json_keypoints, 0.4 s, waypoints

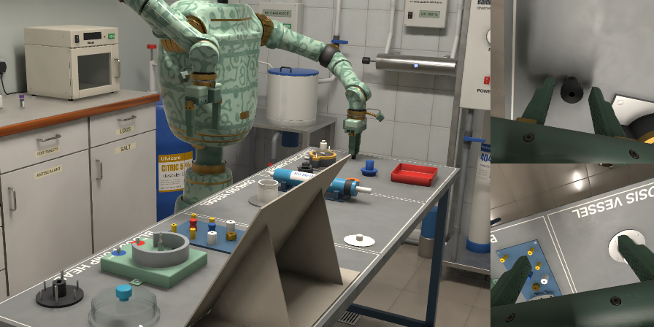R 308 -479 225, 0 0 -100, 0 100 0, 110. L 448 287 33, -1 0 -100, 5 -100 0, 44. Base. Camera 1318 -1931 601, -50 83 -26, 85 52 3
{"right": {"points": [308.2, -479.1, 344.6, 308.0, -544.1, 224.6, 308.2, -414.1, 224.6]}, "left": {"points": [448.9, 287.3, 152.5, 450.0, 255.3, 32.5, 446.6, 319.4, 32.5]}, "base": [0.0, 0.0, 0.000]}

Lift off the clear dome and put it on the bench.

{"right": {"points": [308.1, -479.5, 344.5, 308.0, -544.4, 224.5, 308.2, -414.4, 224.5]}, "left": {"points": [445.9, 278.3, 212.0, 446.9, 246.2, 92.0, 443.4, 310.2, 92.0]}}
